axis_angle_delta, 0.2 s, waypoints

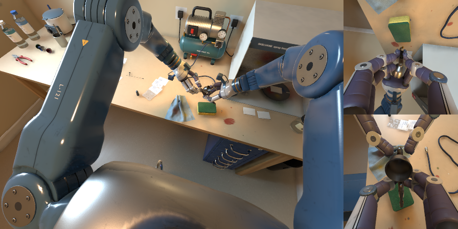R 608 1 115, 6 67 -74, 100 -5 3, 2, tips 0 -9 145, 12 10 145, -12 9 145. L 610 50 151, -4 -74 -67, 100 1 -7, 17, tips 0 17 145, 12 -16 146, -12 -17 147. Camera 143 21 676, 48 16 -86, 32 -95 -1

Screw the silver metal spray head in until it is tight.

right position: 0.0 0.1 0.1; rotation: 0.48 -0.04 -0.88 0.3; gripper: 0.0; thumb: 0.0 3.2 -2.0; index: 0.0 -2.7 -1.5; middle: 0.0 -2.7 -1.5
left position: 0.0 -0.2 -0.2; rotation: -0.78 0.61 0.14 0.3; gripper: 1.7; index: 0.0 -0.1 0.1; middle: 0.0 0.0 0.0
